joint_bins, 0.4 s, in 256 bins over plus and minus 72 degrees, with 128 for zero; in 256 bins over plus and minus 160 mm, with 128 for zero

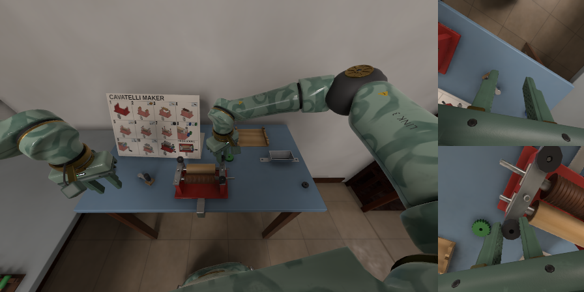R joints 101 22 -114 91 -109 80 -163, 488 -96 129, -1 0 -100, -47 88 0, 24. L joints 121 57 -125 124 -111 83 -134, 397 260 198, 1 -1 -100, -14 99 -1, 36. Torso joints 338. Base. Camera 143 -15 592, 66 -13 -74, -19 -98 0

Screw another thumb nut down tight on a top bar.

126 128 130 128 125 130 159 0 128 128 128 128 128 128 128 83 128 128 128 128
